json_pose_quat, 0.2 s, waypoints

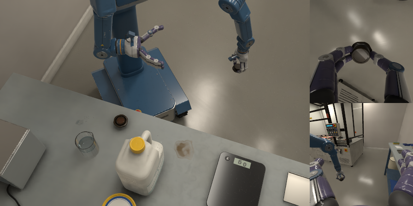R 437 9 1090, 42 91 1, 91 -42 1, 126, tips 0 -94 132, 12 94 134, -12 92 134. L 330 521 517, 1 0 -100, -100 0 -1, 39, tips 0 27 145, 12 -28 147, -12 -28 147. Camera 1166 -308 2036, -47 17 -87, 41 91 -5
{"right": {"position": [0.437, 0.009, 1.090], "rotation": [0.378, -0.591, -0.383, -0.602], "gripper": 0.126, "thumb": [0.000, -0.094, 0.132], "index": [0.012, 0.094, 0.134], "middle": [-0.012, 0.092, 0.134]}, "left": {"position": [0.330, 0.521, 0.517], "rotation": [0.003, -0.707, 0.707, -0.001], "gripper": 0.039, "thumb": [0.000, 0.027, 0.145], "index": [0.012, -0.028, 0.147], "middle": [-0.012, -0.028, 0.147]}}

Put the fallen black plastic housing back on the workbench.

{"right": {"position": [0.437, 0.009, 1.095], "index": [0.012, 0.094, 0.133], "middle": [-0.012, 0.094, 0.133]}, "left": {"position": [0.330, 0.522, 0.523], "rotation": [0.003, -0.707, 0.707, -0.002], "gripper": 0.024, "thumb": [0.000, 0.012, 0.140], "index": [0.012, -0.014, 0.144], "middle": [-0.012, -0.014, 0.144]}}
